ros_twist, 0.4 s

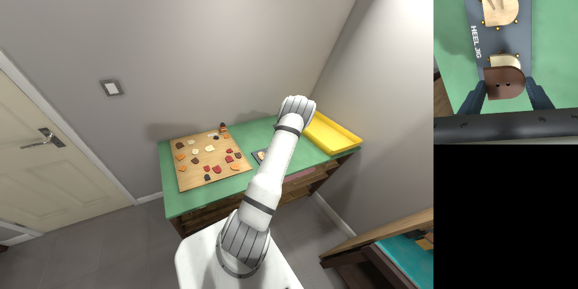R 443 -557 918, 0 0 -100, 100 -8 0, 61. Base. Head -25 45. Camera -3 116 1578, 64 -30 -71, -42 -91 0

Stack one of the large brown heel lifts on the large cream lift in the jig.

twist: {linear: {x: 0.000, y: 0.000, z: -0.024}, angular: {x: 0.00, y: 0.00, z: 0.00}}
gripper: {position: 0.053}
cmd_vel: {linear: {x: 0.000, y: 0.000}, angular: {z: 0.000}}
head: {pan: 0.00, tilt: 0.00}
